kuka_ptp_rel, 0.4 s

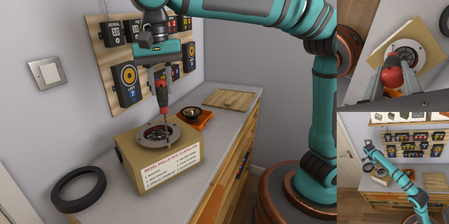R joints -39 11 67 0 101 99, 603 434 1138, 0 1 -100, 87 50 0, 30. Camera 377 824 1301, 43 -78 -46, -90 -43 -10

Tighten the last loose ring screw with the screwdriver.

PTP_REL {A1 0.03, A2 0.19, A3 -0.23, A4 -0.15, A5 0.04, A6 44.04}
GRIP(21.1)
